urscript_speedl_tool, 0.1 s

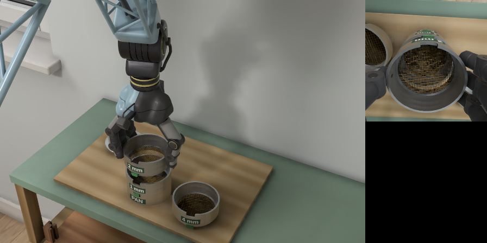R -68 691 837, 0 100 1, -88 -1 47, 98, tips 0 -61 176, 30 54 178, 0 60 178, -30 53 178. Camera 826, 1 59 81, 100 -2 0

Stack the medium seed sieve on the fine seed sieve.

speedl(in_tool([-0.002, -0.002, 0.018, 0.00, 0.06, 0.04]), a=5)
rq_move(116)
set_thumb([0.000, 0.000, 0.000])
set_index([0.000, 0.000, 0.000])
set_middle([0.000, 0.000, 0.000])
set_ring([0.000, 0.000, 0.000])
